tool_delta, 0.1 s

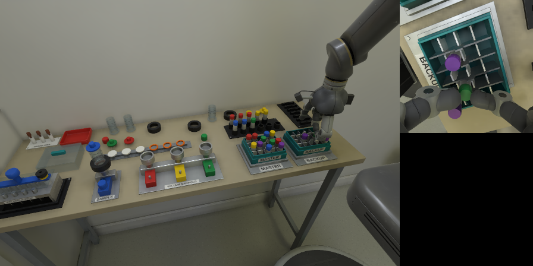R 388 489 595, 1 100 -1, 19 1 98, 10, tips 0 -19 158, 30 100 174, 0 15 160, -30 100 174. Base. Camera 554, -2 62 78, 100 4 0

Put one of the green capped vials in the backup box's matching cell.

R500500500500500500504t500497500i500501500m500502500r500500500
